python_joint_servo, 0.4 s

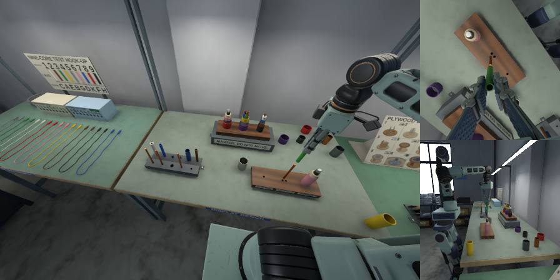R joints 86 64 109 110 -59 97 -34, 397 -165 1139, 0 0 -100, -91 42 0, 14. Torso joints 419. Base. Head 10 48. Camera -3 149 1554, 66 12 -74, 17 -98 0
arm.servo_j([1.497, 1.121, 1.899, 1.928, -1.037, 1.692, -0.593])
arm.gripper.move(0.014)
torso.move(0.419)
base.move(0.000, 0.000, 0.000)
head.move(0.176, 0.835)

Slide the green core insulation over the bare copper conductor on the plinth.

arm.servo_j([1.508, 1.143, 1.868, 1.976, -1.067, 1.647, -0.580])
arm.gripper.move(0.008)
head.move(0.178, 0.834)
